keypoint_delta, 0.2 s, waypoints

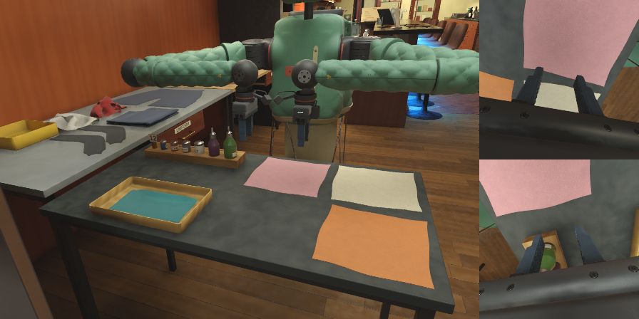R 5 375 1053, -2 100 -2, -40 -2 -92, 48. L 189 375 976, -1 100 -2, 39 3 92, 48. Base. Camera 525, -2 41 91, 100 5 0

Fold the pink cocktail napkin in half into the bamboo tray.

R533504505503499509500502501 L532504505504499509500502501 B500500500
